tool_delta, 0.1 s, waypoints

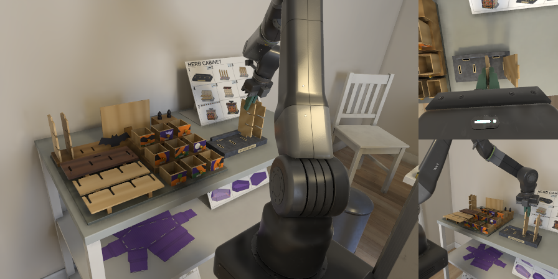R 178 383 1061, -21 94 26, 78 0 62, 4. Base. Camera 547, 3 45 89, 100 -7 0

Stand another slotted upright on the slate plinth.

R500500500500501500496 B500500500
